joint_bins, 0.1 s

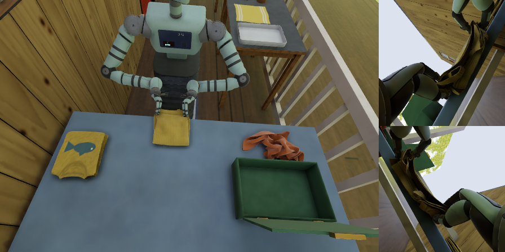R joints 46 42 -73 120 -24 -88 105, 504 -67 818, 82 1 -57, 54 31 78, 2, tips 12 31 104, 14 47 105, 3 46 105. L joints 51 48 -79 123 -19 -94 113, 504 91 818, 82 1 -57, -55 31 -78, 3, tips 12 -29 105, 17 -45 106, 2 -44 106. Torso joints 170. Base. Camera 1130 99 1697, -53 2 -85, -5 100 5

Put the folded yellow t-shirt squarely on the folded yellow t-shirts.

129 128 129 129 130 128 126 1 128 128 128 128 128 128 128 128 128 129 128 127 129 129 127 129 0 128 128 128 128 128 128 128 128 128 128 128 128 128
